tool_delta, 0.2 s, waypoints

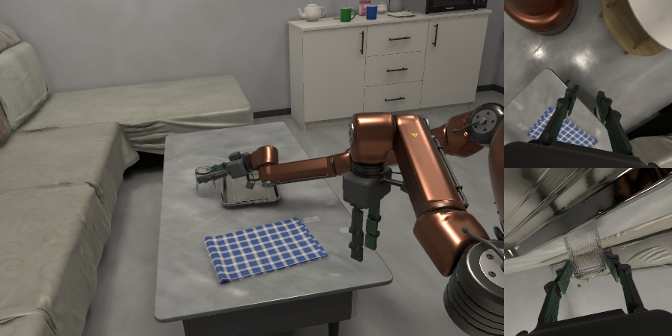R -221 710 1441, -88 35 32, -34 -1 -94, 71. L 208 570 758, 0 100 0, -72 0 -70, 42. Camera 786, -3 43 90, 100 7 0

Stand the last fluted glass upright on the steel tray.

R501500498500499500484 L500500500
